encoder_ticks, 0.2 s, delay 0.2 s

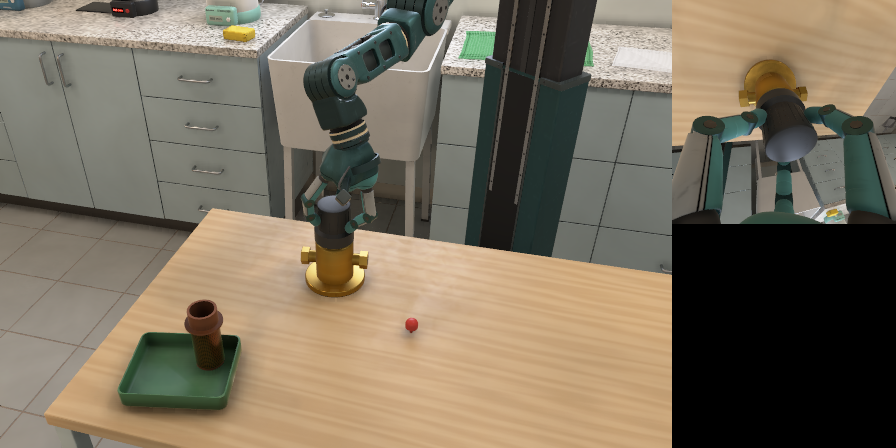R joints -19 55 31 24 -86 90, 606 187 1000, 7 -27 -96, 29 -92 27, 51, tips 0 -31 151, 30 18 152, -31 18 152. Torso joints 828. Base. Camera 1137 949 1603, -47 -68 -55, -82 58 -1
1833,2677,2396,2323,1070,3073,51,0,-31,151,30,18,152,-31,18,152,828,0,0,2048

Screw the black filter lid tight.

1834,2648,2460,2241,1237,3574,37,0,1,135,-14,-4,122,14,-6,122,828,0,0,2048
